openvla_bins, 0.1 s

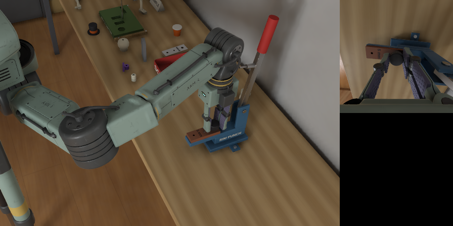R 115 25 1161, -2 70 71, 86 -35 37, 28. Base. Camera 927, 1 -70 -71

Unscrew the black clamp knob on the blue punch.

128 128 128 128 95 97 39 128 128 128
